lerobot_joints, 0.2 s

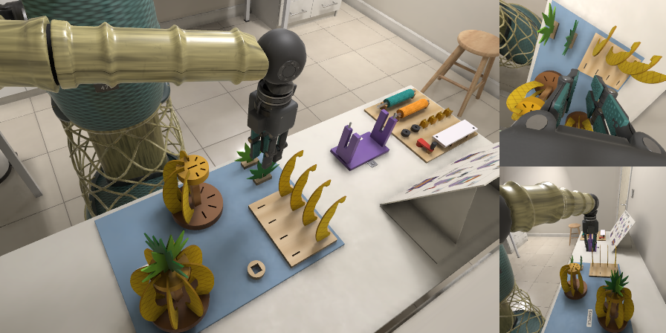R joints 116 -1 81 90 116 82 -24, 602 293 214, 0 -1 -100, 94 35 0, 25. Torso joints 533. Camera 1047 52 760, -59 27 -76, 36 93 5
{"j1.pos": 116.0, "j2.pos": -0.8, "j3.pos": 80.6, "j4.pos": 89.9, "j5.pos": 116.3, "j6.pos": 81.7, "j7.pos": -24.1, "grip.pos": 22, "t1.pos": 532.7}

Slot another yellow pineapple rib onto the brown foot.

{"j1.pos": 116.0, "j2.pos": -4.9, "j3.pos": 79.8, "j4.pos": 86.0, "j5.pos": 116.7, "j6.pos": 80.4, "j7.pos": -17.1, "grip.pos": 22, "t1.pos": 532.7}
